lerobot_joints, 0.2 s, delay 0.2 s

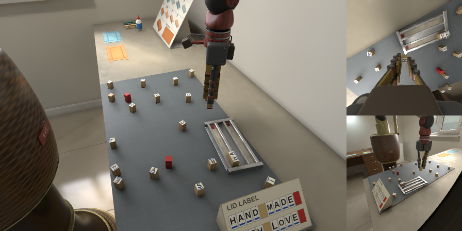R joints -10 42 31 74 -4 34 31, 660 106 134, -1 -4 -100, -30 -95 4, 17. Torso joints 416. Camera 443 -407 522, 14 75 -65, 98 -20 -2
{"j1.pos": -10.3, "j2.pos": 42.2, "j3.pos": 30.6, "j4.pos": 74.0, "j5.pos": -3.6, "j6.pos": 34.2, "j7.pos": 31.0, "grip.pos": 13, "t1.pos": 415.5}

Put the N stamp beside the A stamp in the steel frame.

{"j1.pos": -3.7, "j2.pos": 43.3, "j3.pos": 30.3, "j4.pos": 72.4, "j5.pos": -3.0, "j6.pos": 36.5, "j7.pos": 59.5, "grip.pos": 10, "t1.pos": 415.5}
